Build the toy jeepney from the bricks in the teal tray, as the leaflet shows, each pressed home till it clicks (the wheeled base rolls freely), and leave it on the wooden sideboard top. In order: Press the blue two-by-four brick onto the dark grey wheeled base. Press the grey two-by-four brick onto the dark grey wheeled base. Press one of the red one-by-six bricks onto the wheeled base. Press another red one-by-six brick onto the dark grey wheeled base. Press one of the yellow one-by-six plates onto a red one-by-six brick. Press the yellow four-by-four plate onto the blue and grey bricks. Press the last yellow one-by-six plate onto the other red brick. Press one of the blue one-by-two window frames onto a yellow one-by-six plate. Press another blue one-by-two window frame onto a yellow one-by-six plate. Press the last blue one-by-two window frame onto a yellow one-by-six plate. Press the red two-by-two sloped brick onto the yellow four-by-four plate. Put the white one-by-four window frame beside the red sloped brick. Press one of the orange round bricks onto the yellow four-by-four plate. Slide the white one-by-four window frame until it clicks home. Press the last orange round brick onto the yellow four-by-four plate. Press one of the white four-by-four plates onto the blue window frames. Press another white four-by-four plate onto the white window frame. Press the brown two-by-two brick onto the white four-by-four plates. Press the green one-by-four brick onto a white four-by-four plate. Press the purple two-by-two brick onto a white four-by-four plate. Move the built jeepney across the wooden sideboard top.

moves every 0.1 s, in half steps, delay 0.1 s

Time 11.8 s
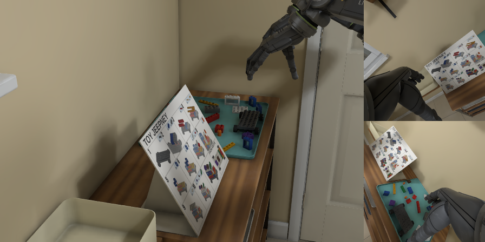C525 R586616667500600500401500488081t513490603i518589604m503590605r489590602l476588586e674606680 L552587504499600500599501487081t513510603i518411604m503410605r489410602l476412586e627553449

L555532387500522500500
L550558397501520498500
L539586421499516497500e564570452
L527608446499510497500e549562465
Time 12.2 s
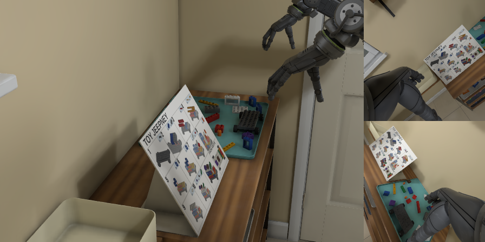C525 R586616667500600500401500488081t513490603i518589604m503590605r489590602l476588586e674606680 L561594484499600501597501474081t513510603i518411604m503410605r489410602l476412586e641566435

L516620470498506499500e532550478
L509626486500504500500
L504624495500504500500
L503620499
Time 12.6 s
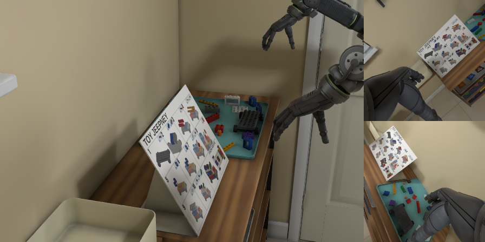C525 R586616667500600500401500488081t513490603i518589604m503590605r489590602l476588586e674606680 L564616479500600500595500470081t513510603i518411604m503410605r489410602l476412586e648576430

L504604500500502500500
L503584499500502500500
L504554500
hold
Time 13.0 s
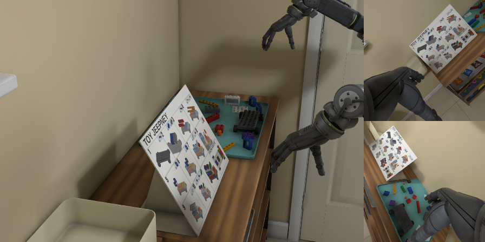C525 R586616667500600500401500488081t513490603i518589604m503590605r489590602l476588586e674606680 L564634479500600500595500469081t513510603i518411604m503410605r489410602l476412586e647582429

hold
L502500501
hold
hold
R503494499 L501494498e500490500
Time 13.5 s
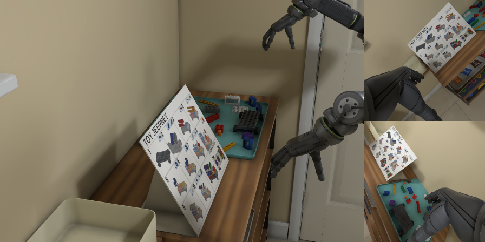C525 R586616667500600500401500488081t513490603i518589604m503590605r489590602l476588586e674606680 L564636479500600500595500468081t513510603i518411604m503410605r489410602l476412586e647583429

R503480499e500480500 L503480499e500476500
R503462499e500464500 L503460499e500460500
R503448499e497450501 L503448499e500450500
R503444499e497448501 L503444499e500448500
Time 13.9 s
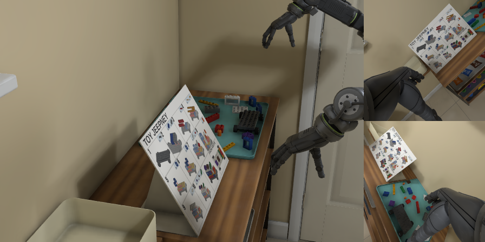C525 R586613667500600500401500488081t513490603i518589604m503590605r489590602l476588586e674603680 L564633479500600500595500468081t513510603i518411604m503410605r489410602l476412586e647580429

R503450499e500450500 L503450499e500450500
R503464499e503462499 L503464499e500462500
hold
hold
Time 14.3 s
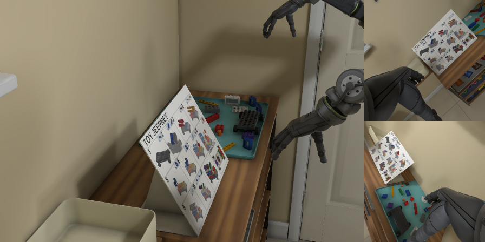C525 R586604667500600500401500488081t513490603i518589604m503590605r489590602l476588586e674595680 L564624479500600500595500468081t513510603i518411604m503410605r489410602l476412586e647571429

hold
L502498501
B505495497
B514486492
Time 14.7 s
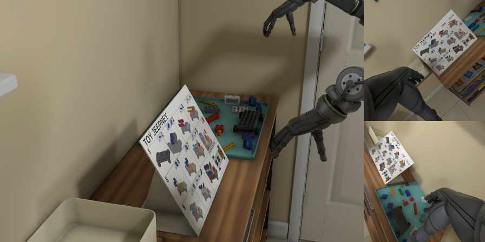C525 R586604667500600500401500488081t513490603i518589604m503590605r489590602l476588586e674594680 L564623479500600500595500468081t513510603i518411604m503410605r489410602l476412586e647570429

B524476487
B533468482
B539462478
B542459476
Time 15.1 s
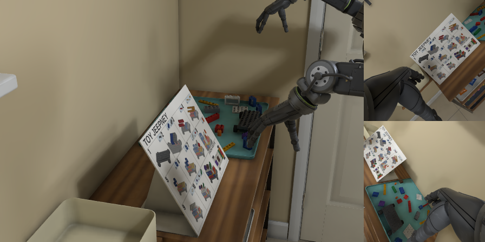C525 R579603680500600500400500493081t513490603i518589604m503590605r489590602l476588586e668594688 L549623494500600500593500464081t513510603i518411604m503410605r489410602l476412586e632570438

B542458476
B539461478
B533467482
B524476486
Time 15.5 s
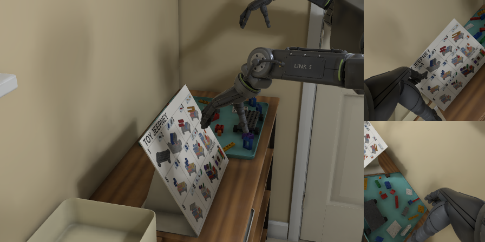C525 R567604703500600500400500500081t513490603i518589604m503590605r489590602l476588586e658594704 L524624519500600500591500458081t513510603i518411604m503410605r489410602l476412586e605570457

B514486491
hold
hold
hold
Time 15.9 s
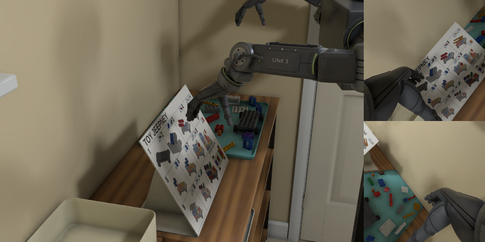C525 R565604709500600500400500502081t513490603i518589604m503590605r489590602l476588586e655594710 L518623526500600500590500456081t513510603i518411604m503410605r489410602l476412586e595571465

hold
hold
hold
hold
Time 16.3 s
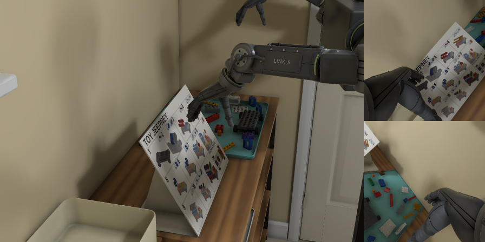C525 R565604709500600500400500502081t513490603i518589604m503590605r489590602l476588586e655594710 L518623526500600500590500456081t513510603i518411604m503410605r489410602l476412586e594570465

hold
hold
hold
hold
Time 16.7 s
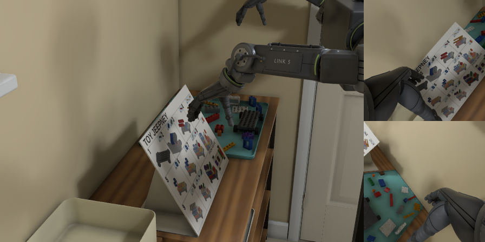C525 R566604709500600500400500502081t513490603i518589604m503590605r489590602l476588586e655594710 L519623526500600500590500456081t513510603i518411604m503410605r489410602l476412586e594570465

hold
hold
Ri501500500r500487501l500496502
Ri502500500m501500500r500463494l502476506
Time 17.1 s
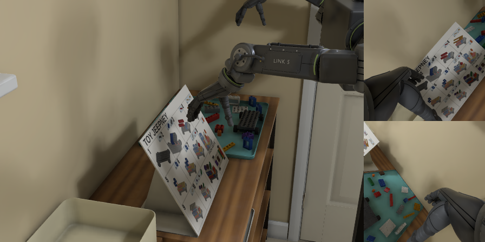C525 R565604709500600500400500502081t513490603i518589604m503590605r489589602l476588586e655594710 L518623526500600500590500456081t513510603i518411604m503410605r489410602l476412586e594570465

Rm502500500r502448471l505451493
Rr502460456l506451469
Rr502484464l504473462
Rr501497484l501494472
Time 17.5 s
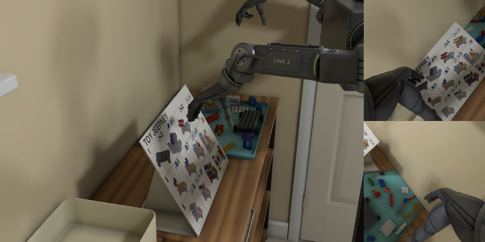C525 R565604709500600500400500502081t513490603i520589604m505590605r491534567l482533569e655594710 L518623526500600500590500456081t513510603i518411604m503410605r489410602l476412586e594570465

Rl500500491
Rr500500496l500500496
B500500509
Rr500500498l500500499 B500499525
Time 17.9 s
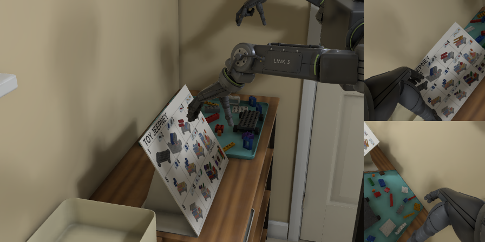C525 R565604709500600500400500501081t513489603i520589604m505590605r492534557l482532551e655594710 L519623526500600500590500456081t513510603i518411604m503410605r489410602l476412586e594570465

Rr500500499l500500499 B500497540
B500497545
B500498538
B500499520
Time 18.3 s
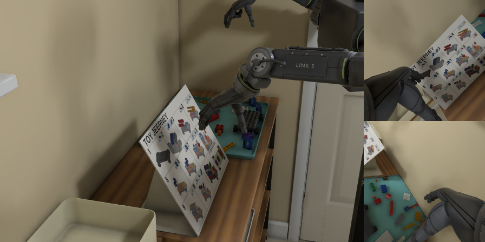C525 R552604701500600500400500490081t513489603i520589604m505590605r492534555l482532550e642594712 L526623513500600500594500467081t513510603i518411604m503410605r489410602l476412586e607570462

hold
hold
hold
hold
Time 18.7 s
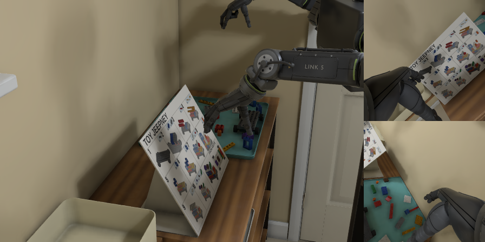C525 R550604699500600500401500488081t513489603i520589604m505590605r492534555l482532550e638594712 L528623511500600500595500469081t513510603i518411604m503410605r489410602l476412586e611570461

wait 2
R503496499 L503496499
R503484499e500486500 L503484499e500486500
R503466499e500468500 L503466499e500468500
R503452499e500452500 L503452499e500452500
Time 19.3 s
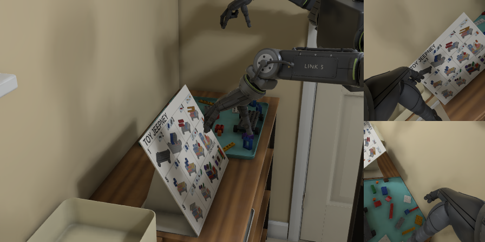C525 R550603699500600500401500488081t513489603i520589604m505590605r492534555l482532550e638593712 L528623511500600500595500469081t513510603i518411604m503410605r489410602l476412586e611570461

R503448499e500448500 L503448499e500448500
R503456499e500454500 L502456501e497454501
R502472501e500470500 L502472501e497470501
hold
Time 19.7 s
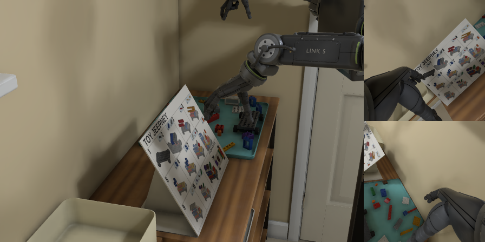C525 R550594699500600500401500488081t513489603i520589604m505590605r492534555l482532550e638585712 L528614511500600500595500469081t513510603i518411604m503410605r489410602l476412586e611561461

L503496499
hold
hold
B499498500
B496492501
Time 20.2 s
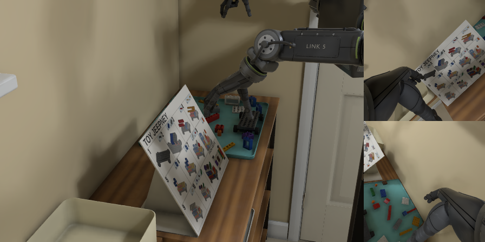C525 R550593699500600500401500488081t513489603i520589604m505590605r492534555l482532550e638583712 L528613511500600500595500469081t513510603i518411604m503410605r489410602l476412586e611560461

B493484502
B493482502
hold
R501500503
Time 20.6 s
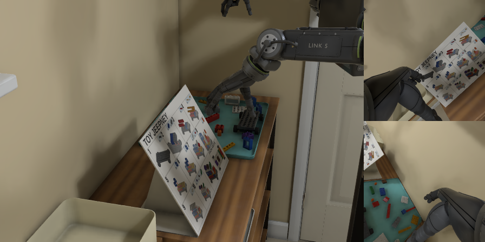C525 R551593704500600500401500488081t513489603i520589604m505590605r492534555l482532550e639583718 L530613516500600500595500469081t513510603i518411604m503410605r489410602l476412586e614560466

hold
hold
hold
hold
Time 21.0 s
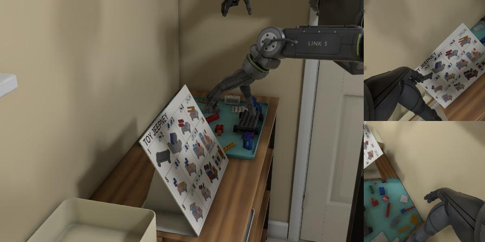C525 R551593704500600500401500488081t513489603i520589604m505590605r492534555l482532550e639583718 L530613516500600500595500469081t513510603i518411604m503410605r489410602l476412586e614560467

hold
hold
hold
hold
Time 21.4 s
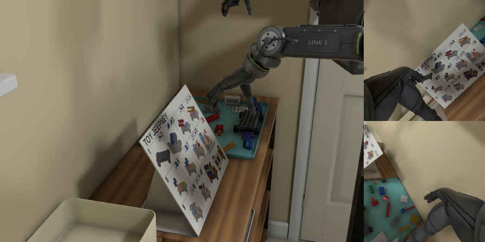C525 R551593705500600500401500488081t513489603i520589604m505590605r492534555l482532550e639583718 L530612517500600500595500469081t513510603i518411604m503410605r489410602l476412586e614560467

hold
hold
hold
R502502501
